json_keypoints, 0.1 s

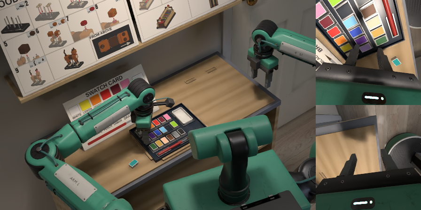R 587 -360 119, -1 0 -100, -97 -26 1, 60. L 547 98 54, 0 0 -100, -92 38 0, 44. Base. Camera -605 333 1331, 70 -17 -70, -32 -95 -8
{"right": {"points": [588.1, -360.4, 239.4, 625.7, -349.7, 119.1, 548.5, -370.1, 119.7]}, "left": {"points": [547.3, 97.7, 174.2, 517.7, 110.3, 54.2, 576.8, 86.0, 54.1]}, "base": [0.0, 0.0, 0.000]}

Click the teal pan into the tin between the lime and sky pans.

{"right": {"points": [588.2, -359.9, 240.1, 625.8, -349.3, 119.8, 548.5, -369.8, 120.4]}, "left": {"points": [527.0, 118.6, 173.4, 499.7, 135.8, 53.5, 554.2, 102.5, 53.3]}, "base": [0.1, -0.2, 0.000]}
